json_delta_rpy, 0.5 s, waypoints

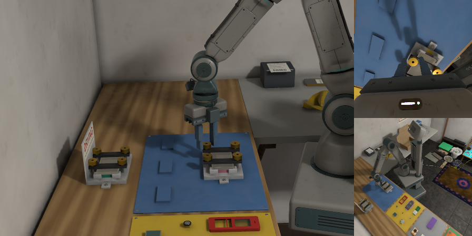R 422 65 860, 0 0 -100, -64 -77 0, 34. Camera 39 1336 1484, 32 -87 -38, -94 -33 -5

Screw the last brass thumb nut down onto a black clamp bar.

{"arm": {"position": {"x": 0.0, "y": -0.1, "z": -0.2}, "rotation": {"roll": 0.0, "pitch": 0.0, "yaw": 68.0}}}
